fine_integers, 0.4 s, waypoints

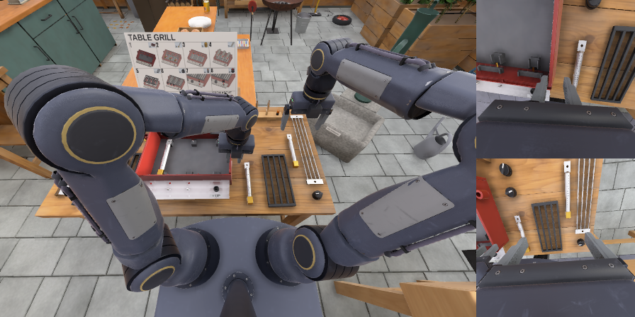R 431 -220 1079, -1 0 -100, 0 -100 0, 108. L 365 9 977, 0 11 -99, 0 -99 -11, 29. Base. Camera 41 -2 1504, 53 -1 -85, -2 -100 0
43109,-21970,107877,-31394,-6,109,10769,36492,874,97653,-30355,-27,10,2900,0,0,0

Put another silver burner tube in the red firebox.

48019,-26025,99298,-31394,7,37,4595,33161,-4901,92614,-31389,-369,-53,2845,-1,3,0
